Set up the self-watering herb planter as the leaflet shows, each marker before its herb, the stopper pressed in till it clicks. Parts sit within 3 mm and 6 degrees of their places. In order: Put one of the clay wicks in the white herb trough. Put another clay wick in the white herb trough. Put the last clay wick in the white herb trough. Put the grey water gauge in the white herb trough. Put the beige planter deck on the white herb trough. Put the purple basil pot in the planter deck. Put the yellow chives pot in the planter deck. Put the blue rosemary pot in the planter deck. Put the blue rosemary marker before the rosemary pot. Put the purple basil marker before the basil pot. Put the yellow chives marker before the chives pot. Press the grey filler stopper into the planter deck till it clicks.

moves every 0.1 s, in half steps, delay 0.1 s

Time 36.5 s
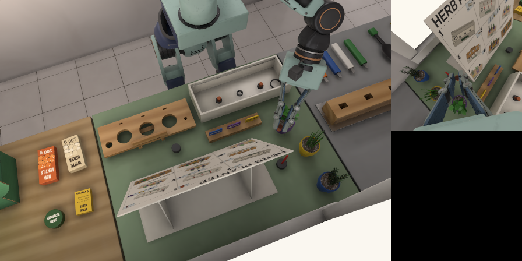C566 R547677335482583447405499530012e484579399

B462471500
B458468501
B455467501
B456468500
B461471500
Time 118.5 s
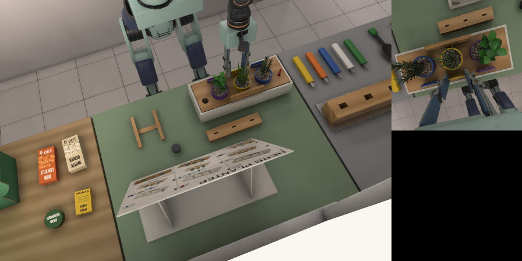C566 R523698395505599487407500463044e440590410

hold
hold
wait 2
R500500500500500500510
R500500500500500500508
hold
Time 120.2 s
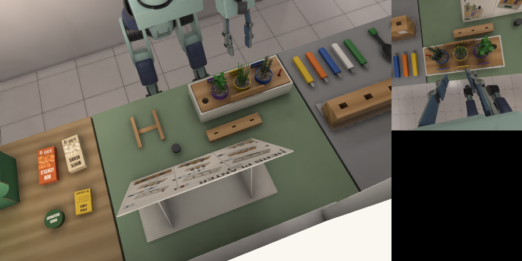C566 R526675406521594475414505448053e428579426

hold
R501498503
hold
hold
hold
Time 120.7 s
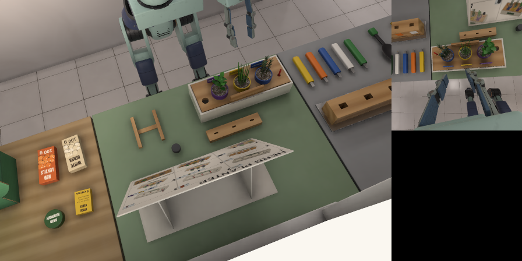C566 R526673408522594474415505447053e427579427

B500497500
B501494500
B502491500
B503488500
B503484500
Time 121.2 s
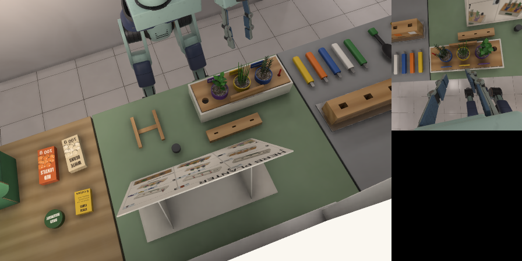C566 R522673405522594474415505447053e424579425

B503481499
B503479499
B504477500
B505474500
B505472500
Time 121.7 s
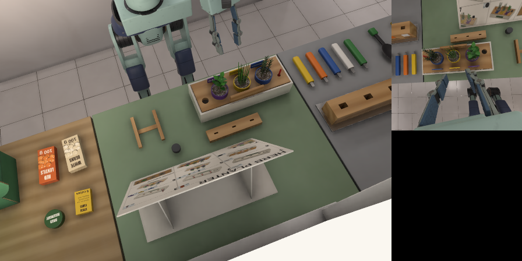C566 R512673399522594474415505448053e414579419

B505470499
R500500500 B506468499
B506466500
B507464500
B507463499
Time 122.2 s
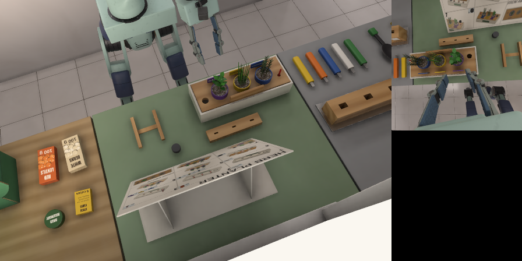C566 R497673390522594474415505448053e398579409

B507462499
B507461500
B507461500
B507461499
B507460499
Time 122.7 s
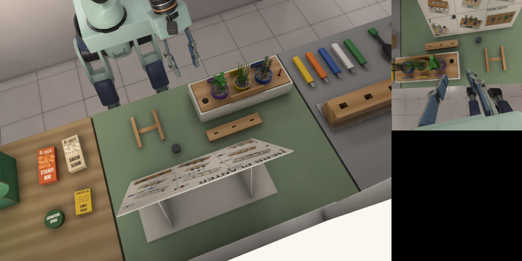C566 R477673378522594474415505448053e380579398

B507461499
B507461500
B507462500
B507462500
B506464499
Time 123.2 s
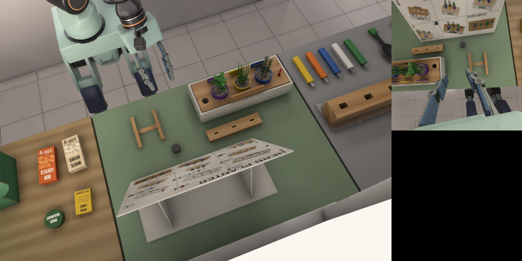C566 R460673368522594474415505448053e361579387

B506465499
B506467499
B506469500
B505471500
B505473500
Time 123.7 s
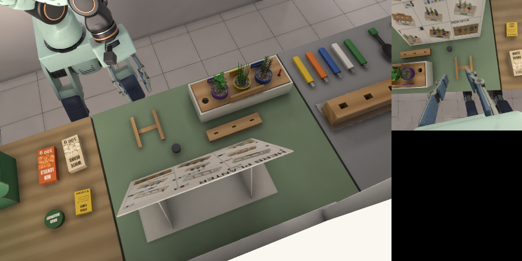C566 R443673358522594474415505448053e346579378

B504476499
B504478499
B503481500
B503483500
B503486500
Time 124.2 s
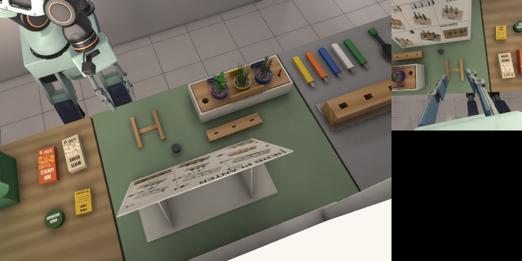C566 R434673352522594474415505448053e336579372

B502489500
B501493500
B501497500
hold
hold
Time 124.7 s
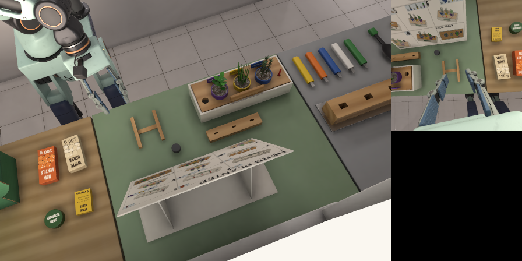C566 R432673350522594474415505448053e333579371

hold
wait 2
E505500
E526500
E558500
E589500
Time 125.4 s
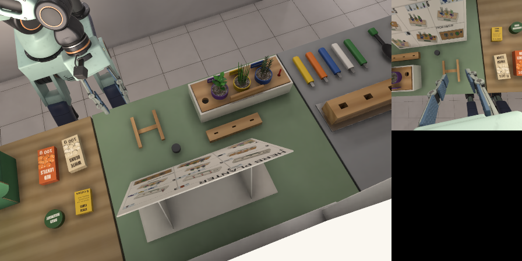C566 R432673351522594474415505448053e333579371

E607500
E605500
E584500
E551500
hold
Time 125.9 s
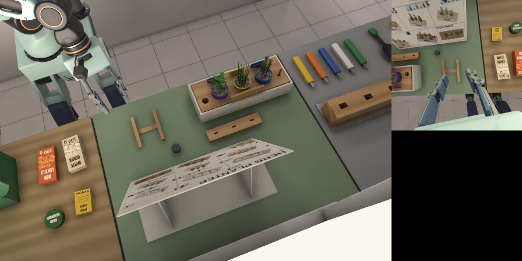C566 R432673351522594474415505448053e333579371

hold
hold
hold
hold
hold
R518512491495494496495
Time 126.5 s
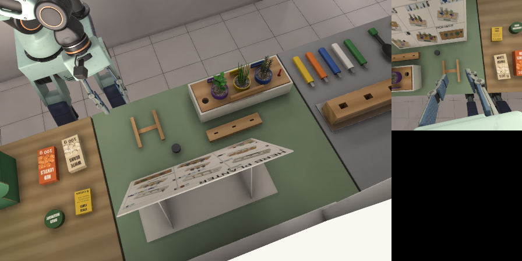C566 R432673350522594474415505448052e333579371

R540524480490488490500
R552532473485484486500
R556536471480480483500
R554534472478476481500
R552532473477474480500
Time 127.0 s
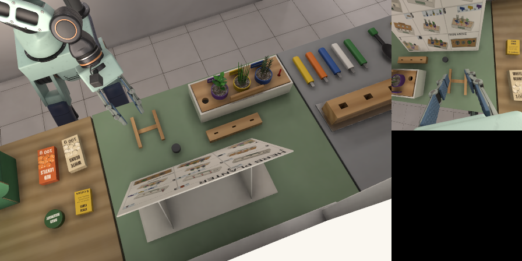C566 R446682343540585465426507433048e342577370

R548532477479476478500e527510480
R547536480479474478500e513538443
R546540481479474478500e496574408
R547544483479476478500e489604391
R550548483479476478500e490622390
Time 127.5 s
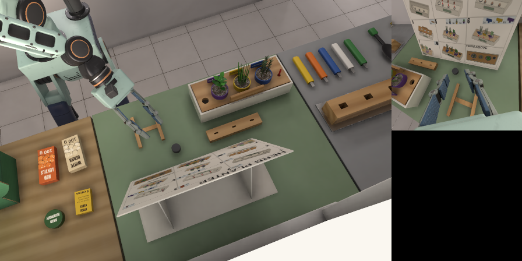C566 R458693338563568462445504417048e345591352

R547548483481478482500e493622408
R538544487485484486500
R529538488490490490500
R515520494494494495500
hold
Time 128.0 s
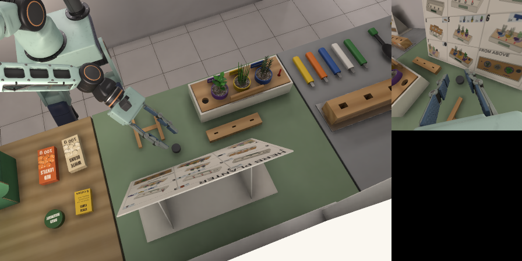C566 R466702335573558463454500411048e345614337

hold
R502518496
R505534494
R510538493502500499500
R510532493
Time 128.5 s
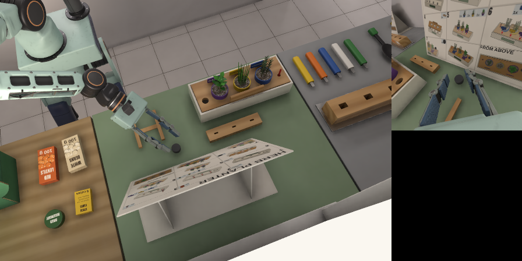C566 R467709334573558463454500411048e346620334

R511528492
R511526494
R508516497
hold
hold
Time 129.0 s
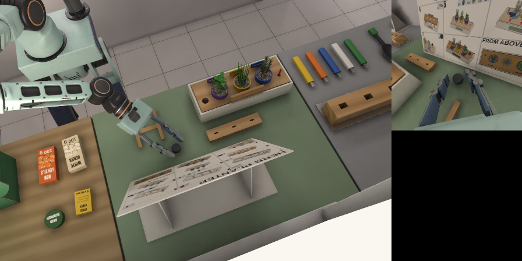C566 R469713332573558463454501411048e348626332

R500498500500500500471
hold
hold
hold
hold
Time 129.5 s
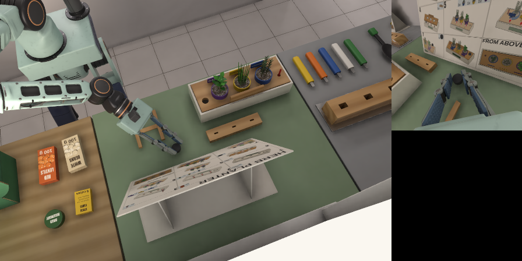C566 R469713332573558463454501411028e348626332

hold
hold
hold
R501480502
R502460506500498500500
R510442517500490500500
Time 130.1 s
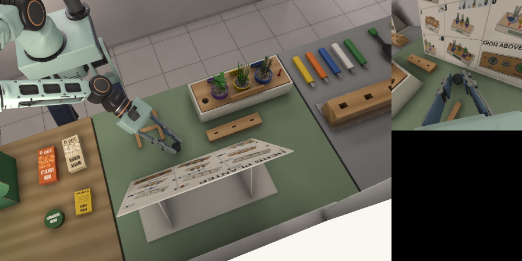C566 R470707334573558464456501410028e348621333

R520434530500484500500
R531428542500478500500
R540428550500472500500
R548448561500468500500
R557468573500468500500
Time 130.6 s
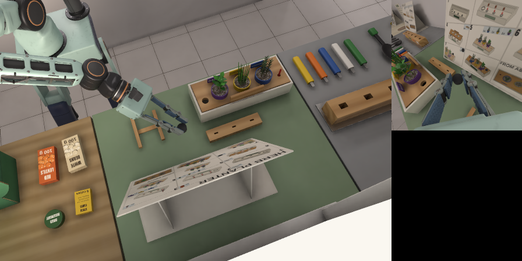C566 R480690348580558483479500402028e350603342

R560488577499470498500
R560498580500472500500
R553506575500478500500
R547510567500482500500
R532518546499488498500
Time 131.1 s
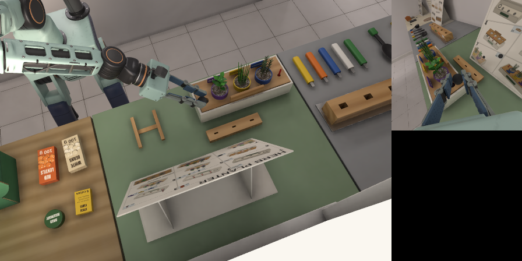C566 R493690366582558499499500400028e365604342

R515524524
R504518509
hold
hold
hold
R493504500
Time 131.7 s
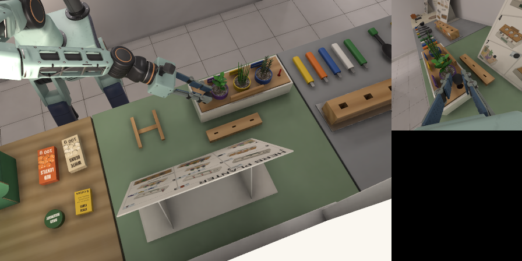C566 R495694369582557500501499400028e368608340

R488508501
R490512500
R494514499
R499516498501498502500
R500516500
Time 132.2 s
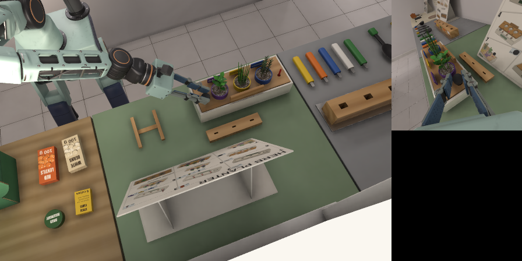C566 R493697369582557501501500400028e367611338

R500514500500500500500
R500512500
R500516500
R500520500
R500526500
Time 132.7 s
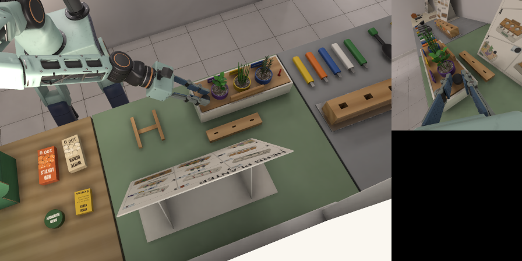C566 R493698369583556501501499400028e367615336

R500530500
hold
hold
hold
R501518502
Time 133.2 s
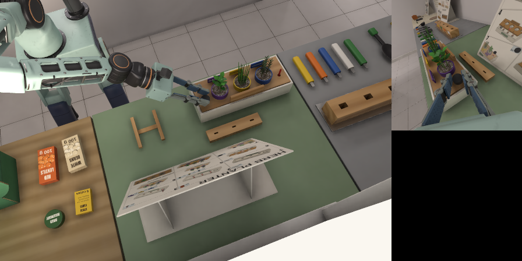C566 R493699369583555501501499400028e366616336

R501510502
R501502502
R501496502
hold
hold
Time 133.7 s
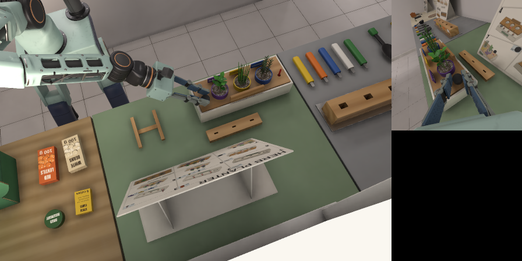C566 R493699370582558501501499400028e367612338

hold
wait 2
R500500500
R500504500
hold
hold
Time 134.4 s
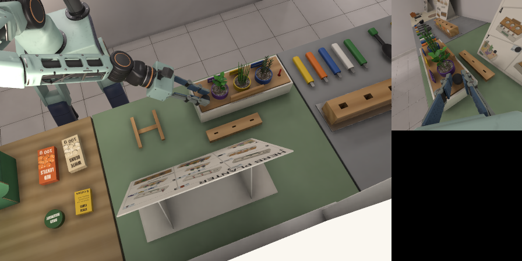C566 R493699369582557501501499400028e367613337

hold
hold
R500504500
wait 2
R500500500
hold
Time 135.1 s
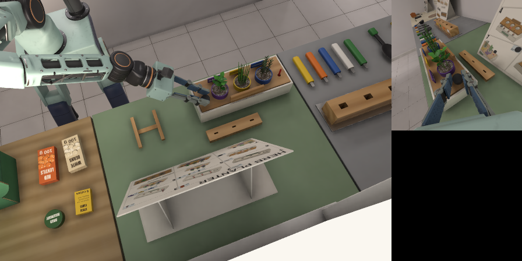C566 R493699369582557501501500400028e367613337

hold
hold
R500500500500500500514
hold
hold
hold
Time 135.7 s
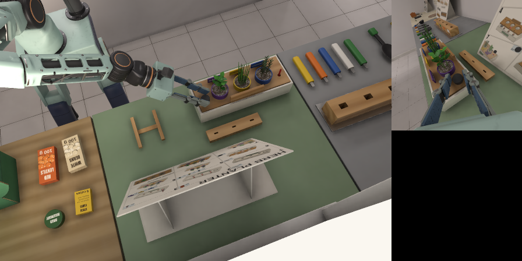C566 R493699370582557501501499400042e367613337

R497494500
R490480500
R480462500
R474442502
R471428502
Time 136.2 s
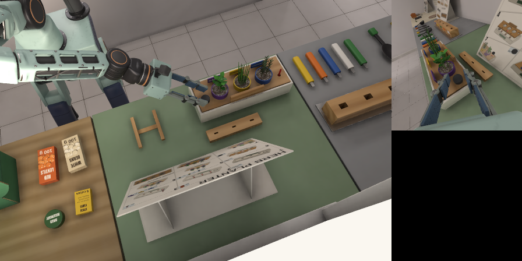C566 R490693369582557501501500400042e362604341

R472414506502502499500
R474406509
R479408508
R482418506500498500500
R485438504
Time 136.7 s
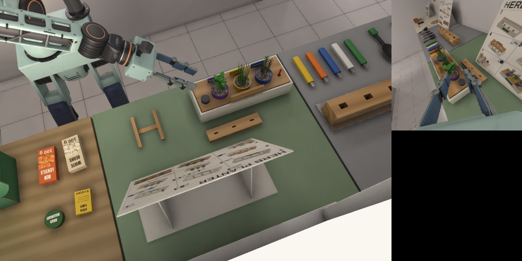C566 R482667372582557501501500400042e350581363

R491460502
R498482501500500500500
hold
hold
hold
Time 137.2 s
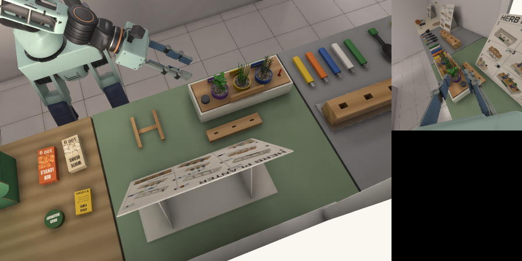C566 R481662372582557501501500400042e348576370

hold
hold
hold
hold
hold
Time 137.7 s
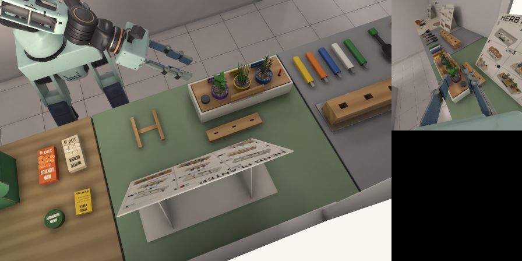C566 R481662372582557501501500400042e348576370

hold
hold
hold
hold
hold
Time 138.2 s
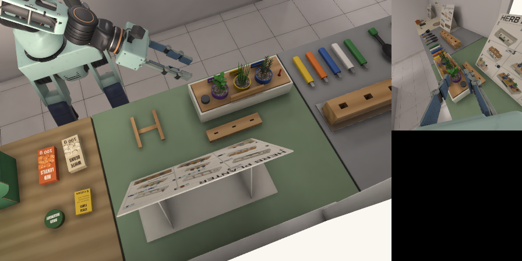C566 R481662372582557501501500400042e348576369

done
